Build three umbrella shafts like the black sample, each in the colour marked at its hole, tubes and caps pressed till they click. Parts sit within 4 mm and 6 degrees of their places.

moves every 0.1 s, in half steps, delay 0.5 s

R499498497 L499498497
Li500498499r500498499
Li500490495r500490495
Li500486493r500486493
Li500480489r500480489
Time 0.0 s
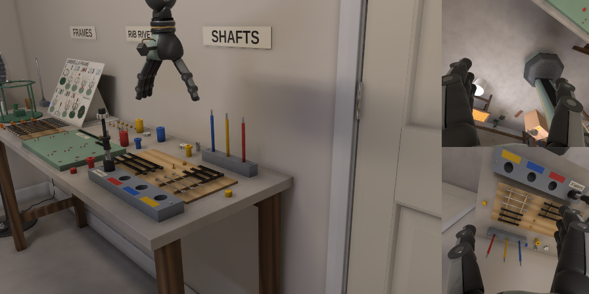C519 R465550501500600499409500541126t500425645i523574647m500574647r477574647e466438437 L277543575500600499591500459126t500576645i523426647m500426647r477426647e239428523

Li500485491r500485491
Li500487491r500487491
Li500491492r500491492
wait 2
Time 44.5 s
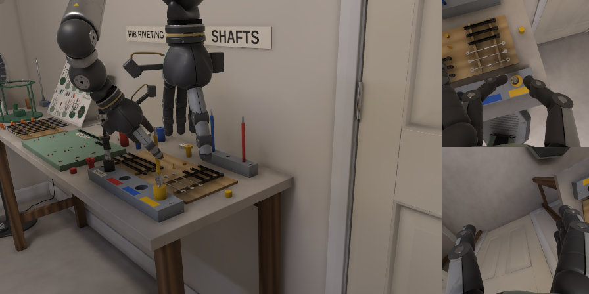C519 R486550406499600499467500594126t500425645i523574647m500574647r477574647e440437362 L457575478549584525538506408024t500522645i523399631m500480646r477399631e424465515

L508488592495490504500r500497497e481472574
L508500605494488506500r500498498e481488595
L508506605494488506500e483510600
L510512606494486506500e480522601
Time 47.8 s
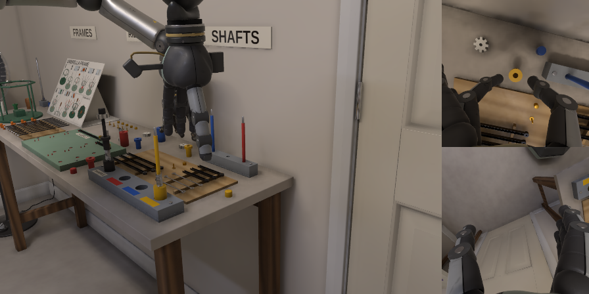C519 R486550406499600499467500594126t500425645i523574647m500574647r477574647e440437362 L467600574512597523577505437038t500529645i523398629m500473646r477400632e401485576

L496534503t500498500m500501500
L497530501t500495500m500505500
L498522499
Lt500495500m500505500
L497500501t500495500m500505500
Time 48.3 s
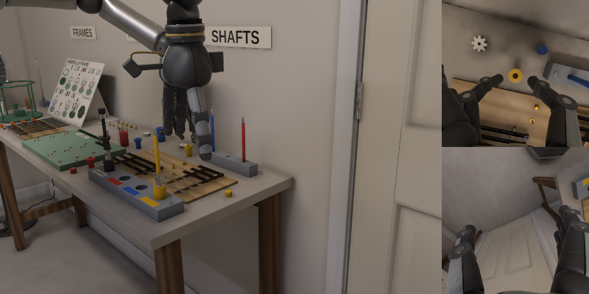C519 R486550406499600499467500594126t500425645i523574647m500574647r477574647e440437362 L467604574512597523577505437038t500529645i523398629m500473646r477400632e401490576

Lt500495500m500505500
Lt500495500m500505500
Lt500499500m500501500
L498496499t500496498i500502502m500508497r500498498
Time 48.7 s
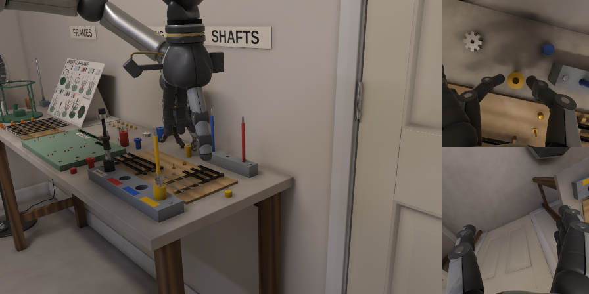C519 R486550406499600499467500594126t500425645i523574647m500574647r477574647e440437362 L467609574512597523577505437031t500526645i523398629m500476646r477400632e401493575

L498478499t500491496i500505504m500515494r500501501
L497454496t500488495i500506505m500519492r500505504
L496428486i500506505r500506505
L493412471t500488496i500506505m500518493r500507505
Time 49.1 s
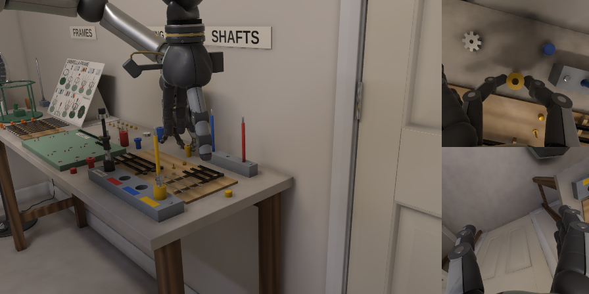C519 R486550406499600499467500594126t500425645i523574647m500574647r477574647e440437362 L467610574512597523577505437023t500521645i523398629m500480647r477400632e401493575

L490406456i500507505r500506504
L487410440i500507505
L489420430i500507504r500505503
L488426422i500507504r500506503
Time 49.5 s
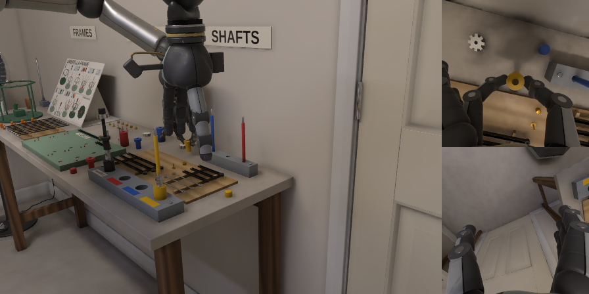C519 R486550406499600499467500594126t500425645i523574647m500574647r477574647e440437362 L467601572513596523577505437020t500520644i523403634m500482646r477405635e400488577

L487434417i500507504r500506503e522460473
L486440414i500507504r500505503e529448461
L484442409i500507504r500505503e534436448
L484446406e533434441
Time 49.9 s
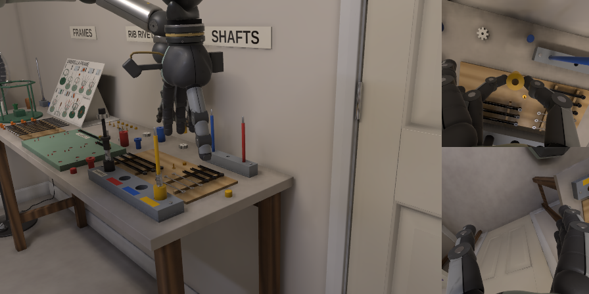C519 R486550406499600499467500594126t500425645i523574647m500574647r477574647e440437362 L465582560513596523577505437020t500520644i523411639m500482646r477411640e400478577

L485452404e531434432
L485458404e529440427
L485460400e527446423
L485462400e524450420
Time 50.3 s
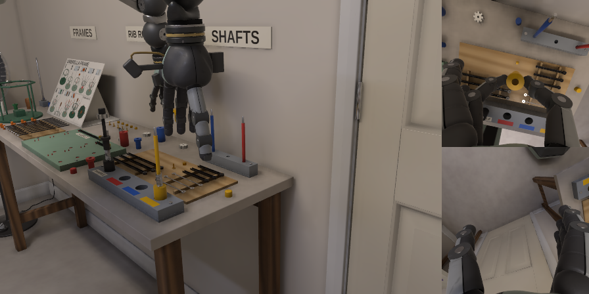C519 R486550406499600499467500594126t500425645i523574647m500574647r477574647e440437362 L463570544513596523577505437020t500520644i523418643m500482646r477417643e403470573

L483468399e521458418
L482470401e518470418
L483476399e513468411
L484480397e511476410
